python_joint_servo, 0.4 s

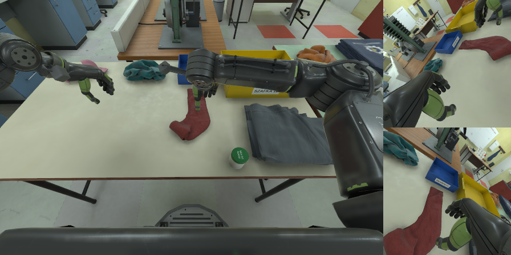R joints 89 20 -89 102 54 -95 95, 506 -31 119, -3 1 -100, 96 -26 -3, 63, tips 15 7 124, 21 86 126, 4 86 125, -13 87 122, -28 89 109. L joints 75 71 -65 104 88 -65 -1, 496 315 152, 0 1 -100, -85 53 0, 40, tips 15 -20 124, 21 -74 125, 4 -74 125, -13 -75 122, -27 -77 109. Torso joints 337. Base. Head 0 54. Camera 96 2 516, 59 0 -81, 0 -100 0
right.servo_j([1.560, 0.348, -1.547, 1.782, 0.949, -1.663, 1.665])
right.gripper.move(0.063)
right.move_thumb(0.015, 0.007, 0.124)
right.move_index(0.021, 0.086, 0.126)
right.move_middle(0.004, 0.086, 0.125)
right.move_ring(-0.013, 0.087, 0.122)
right.move_little(-0.028, 0.089, 0.109)
left.servo_j([1.301, 1.237, -1.126, 1.809, 1.532, -1.133, -0.013])
left.gripper.move(0.040)
left.move_thumb(0.015, -0.020, 0.124)
left.move_index(0.021, -0.074, 0.125)
left.move_middle(0.004, -0.074, 0.125)
left.move_ring(-0.013, -0.075, 0.122)
left.move_little(-0.027, -0.077, 0.109)
torso.move(0.337)
base.move(0.000, 0.000, 0.000)
head.move(0.001, 0.943)

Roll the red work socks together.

right.servo_j([1.557, 0.119, -1.646, 1.711, 0.938, -1.853, 2.053])
left.servo_j([1.293, 1.235, -1.117, 1.811, 1.529, -1.135, -0.012])
left.move_ring(-0.012, -0.075, 0.122)
